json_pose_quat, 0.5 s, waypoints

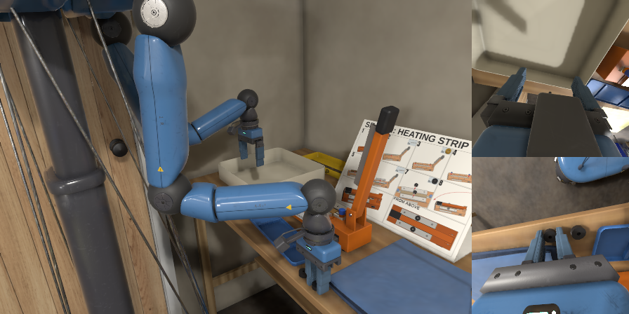R 290 -392 797, 0 0 -100, 7 100 0, 25. L 478 134 913, 0 0 -100, 0 -100 0, 94. Base. Camera -166 -844 1347, 48 81 -34, 84 -53 -8
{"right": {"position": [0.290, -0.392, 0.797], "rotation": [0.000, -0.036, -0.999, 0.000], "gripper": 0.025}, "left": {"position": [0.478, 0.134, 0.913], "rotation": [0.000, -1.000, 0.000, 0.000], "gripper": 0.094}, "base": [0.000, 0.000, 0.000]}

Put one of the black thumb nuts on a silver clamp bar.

{"right": {"position": [0.290, -0.392, 0.807], "rotation": [0.000, -0.031, -1.000, 0.000], "gripper": 0.015}, "base": [0.000, 0.000, -0.001]}
